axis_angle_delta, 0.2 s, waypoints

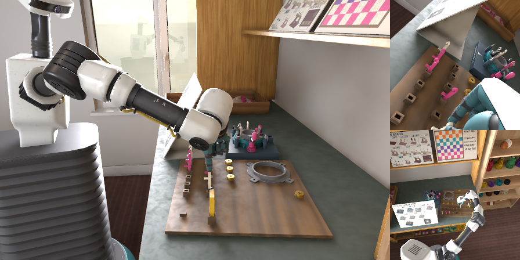R 476 -483 110, 0 0 -100, 41 91 0, 0, tips 15 40 124, 16 54 126, 6 44 63, -10 42 56, -22 42 51. Base. Camera 210 -1144 477, 30 89 -34, 94 -33 -2

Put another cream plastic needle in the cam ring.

position: 0.0 0.1 4.3; rotation: 0.22 0.17 0.96 0.3; thumb: 0.1 1.1 -0.4; index: 0.2 -1.1 -0.4; middle: 0.0 0.0 0.0; ring: 0.0 -0.1 0.0; little: 0.0 0.0 0.0
base: 0.0 0.0 0.0
